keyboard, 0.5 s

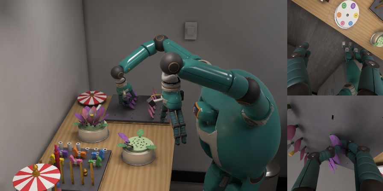R -99 1083 2080, 25 93 29, -95 28 -9, 0, tips 0 7 136, 12 19 148, -12 17 148. L 79 708 1163, 1 100 -1, -36 1 93, 126, tips 0 75 145, 12 -74 147, -12 -74 147. Base. Camera 1148, -1 45 89, 100 2 0

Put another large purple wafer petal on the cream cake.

R> r16
